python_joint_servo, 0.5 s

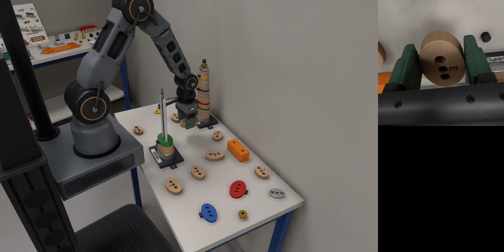R joints 3 29 123 0 27 6, 432 -16 94, 1 0 -100, 16 99 0, 54. Torso joints 476. Base. Camera -155 -781 723, 51 65 -56, 79 -62 0
arm.servo_j([0.046, 0.514, 2.152, 0.008, 0.469, 0.109])
arm.gripper.move(0.054)
torso.move(0.476)
base.move(0.000, 0.000, 0.000)

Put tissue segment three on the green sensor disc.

arm.servo_j([0.031, 0.421, 2.158, 0.008, 0.560, -0.005])
arm.gripper.move(0.048)
